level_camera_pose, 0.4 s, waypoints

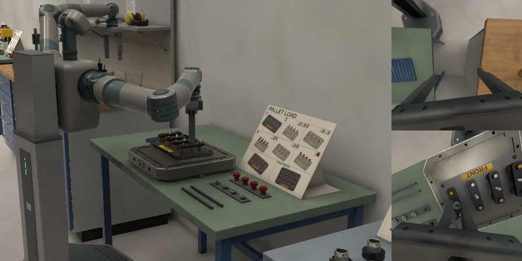R -18 555 2118, 0 100 0, 3 0 100, 23. L -461 309 2979, 0 100 0, -63 0 78, 128. Base. Camera 703, 0 24 97, 100 0 0
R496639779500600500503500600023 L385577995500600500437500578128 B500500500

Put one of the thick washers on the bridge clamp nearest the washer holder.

R495641779500600501502499600000 B500501500
